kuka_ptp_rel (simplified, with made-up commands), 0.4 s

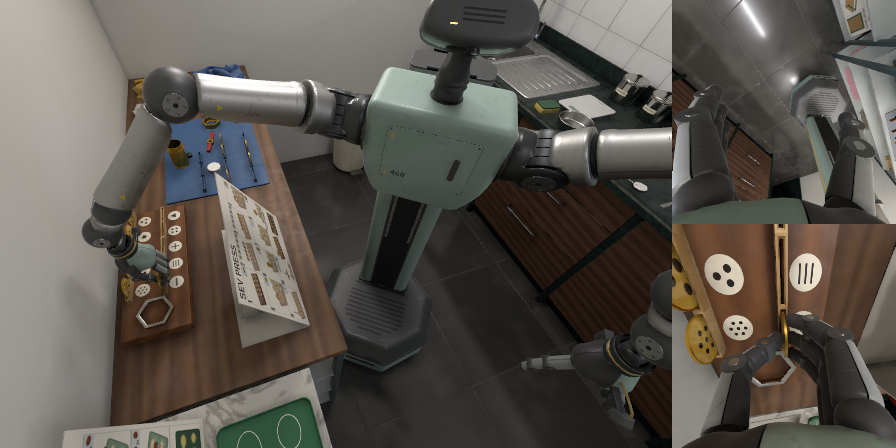R joints -56 135 -16 76 -11 45 -3, 455 -620 864, -8 11 -99, -64 75 14, 1, tips 0 -9 146, 23 11 147, 0 9 148, -23 8 147. L joints -23 131 17 122 -59 25 -127, 435 372 1035, 0 0 -100, 0 -100 0, 126, tips 0 76 145, 23 -74 147, 0 -74 147, -23 -74 147. Torso joints 735. Base. Camera 730 -34 1706, -59 -16 -79, -32 95 4

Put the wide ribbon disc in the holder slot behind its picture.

R: PTP_REL {A1 4.48, A2 0.97, A3 -2.68, A4 2.40, A5 -0.90, A6 0.93, A7 -1.35}
R: GRIP(16.1)
R: SET_thumb({thumb_x 0.0, thumb_y -11.0, thumb_z -0.5})
R: SET_index({index_x 0.0, index_y 8.9, index_z 0.4})
R: SET_middle({middle_x 0.0, middle_y 7.9, middle_z -0.6})
R: SET_ring({ring_x 0.0, ring_y 8.7, ring_z 0.3})
L: PTP_REL {A1 0.14, A2 -0.10, A3 -0.08, A4 0.10, A5 -0.04, A6 -0.05, A7 -0.02}
